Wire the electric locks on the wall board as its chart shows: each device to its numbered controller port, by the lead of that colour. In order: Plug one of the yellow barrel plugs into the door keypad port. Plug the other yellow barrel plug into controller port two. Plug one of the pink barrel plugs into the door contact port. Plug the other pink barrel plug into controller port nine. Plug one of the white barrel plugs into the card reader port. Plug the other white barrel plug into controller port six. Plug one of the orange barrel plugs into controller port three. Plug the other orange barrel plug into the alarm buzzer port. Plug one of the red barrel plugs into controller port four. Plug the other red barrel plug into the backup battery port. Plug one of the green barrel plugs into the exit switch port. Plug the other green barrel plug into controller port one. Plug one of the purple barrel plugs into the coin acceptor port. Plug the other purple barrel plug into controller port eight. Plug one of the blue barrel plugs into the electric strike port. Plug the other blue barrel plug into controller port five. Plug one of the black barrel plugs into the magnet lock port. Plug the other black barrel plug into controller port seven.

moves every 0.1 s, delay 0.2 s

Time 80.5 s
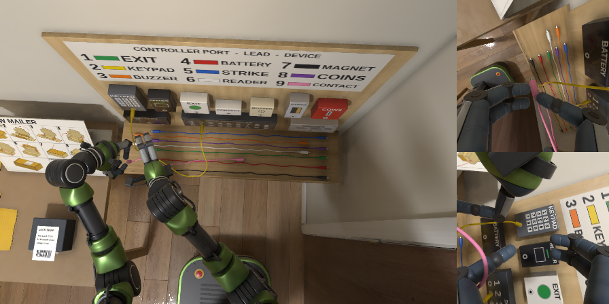C578 R433735311460514591510402520047t500467630i512532631m488532631e510745204 L413761300519598505550486585011t500515628i512487630m488487630e418749210

Li500494500
Lt500503500
hold
L501500496505503503500
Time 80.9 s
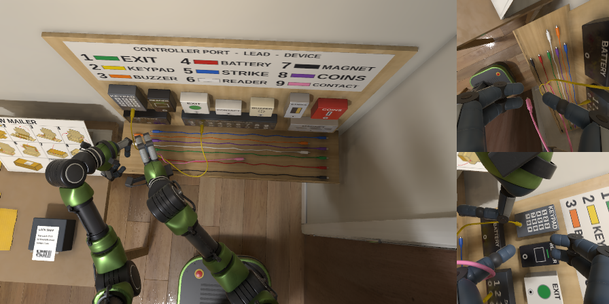C578 R433735311460514591510402520048t500467630i512532631m488532631e510745204 L413761300519598505550486585027t500523629i512478631m488478630e418749210

L500501490514509508500
L500502484522513513500
L499502481526515516500
L499503480528515518500
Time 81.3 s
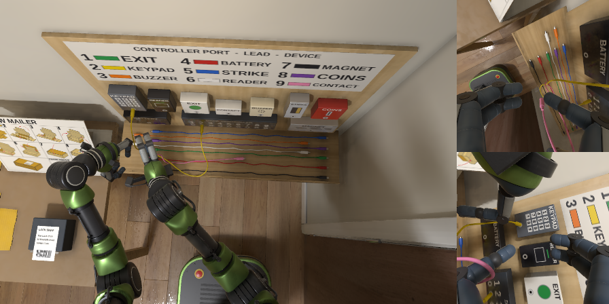C578 R433735311460514591510402520048t500467630i512532631m488532631e510745204 L413761299516598509554483583030t500524629i512477631m488477630e419751207

L499504480528514519500
L499505480528513520500
L501505480527512521500
L506508480525514522500
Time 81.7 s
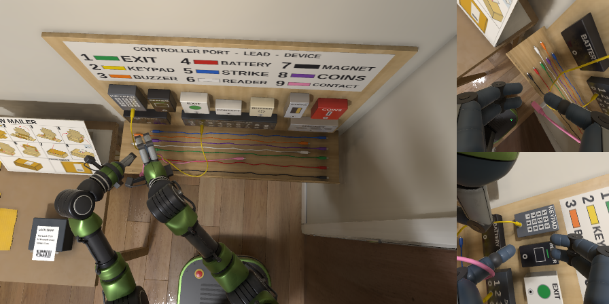C578 R433735311460514591510402520048t500467630i512532631m488532631e510745204 L412762293501592538571473564030t500524629i512477631m488477630e425756189

L515513480522518522500
L523518479519522521500
L529521479517526520500
L532523479516527519500
